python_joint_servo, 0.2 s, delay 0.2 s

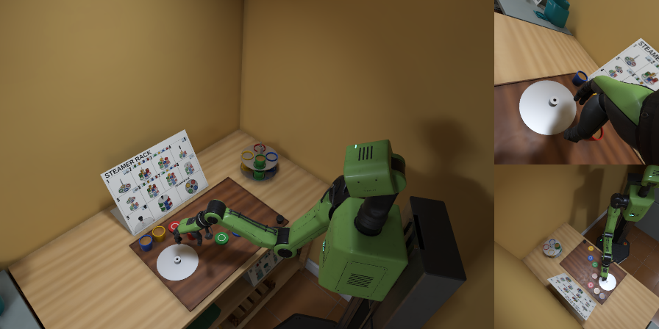R joints 23 0 95 -80 0, 599 -153 90, 0 0 -100, 100 1 0, 63, tips 15 8 125, 24 86 125, 7 86 125, -10 40 66. Torso joints 719. Base. Camera 279 585 1259, 11 -72 -69, -98 -19 4
arm.servo_j([0.396, -0.002, 1.655, -1.405, -0.008])
arm.gripper.move(0.063)
arm.move_thumb(0.015, 0.008, 0.125)
arm.move_index(0.024, 0.086, 0.125)
arm.move_middle(0.007, 0.086, 0.125)
arm.move_ring(-0.010, 0.040, 0.066)
torso.move(0.719)
base.move(0.000, 0.000, 0.000)

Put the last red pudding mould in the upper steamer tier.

arm.servo_j([0.390, -0.005, 1.669, -1.410, -0.009])
arm.move_middle(0.007, 0.085, 0.125)
arm.move_ring(-0.010, 0.041, 0.065)
base.move(0.047, -0.001, -0.068)
